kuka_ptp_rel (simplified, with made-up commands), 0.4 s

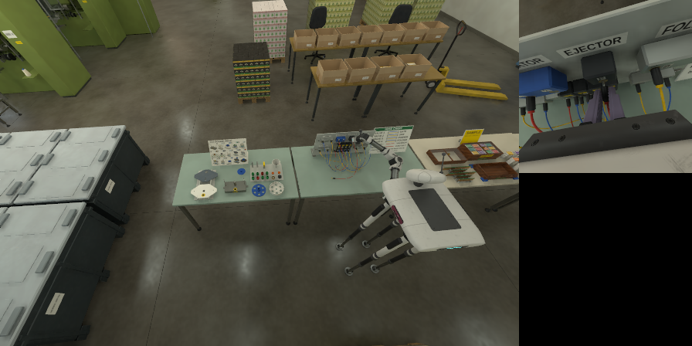R joints 33 98 -71 85 68 -89 52, 908 83 265, 57 -2 -82, -3 -100 0, 13. Torso joints 602. Base. Camera -492 1138 1783, 59 -2 -81, -9 -100 -4

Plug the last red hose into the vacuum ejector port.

PTP_REL {A1 -0.78, A2 -0.44, A3 -0.47, A4 -1.75, A5 -1.91, A6 1.97, A7 -0.57}
GRIP(0.5)
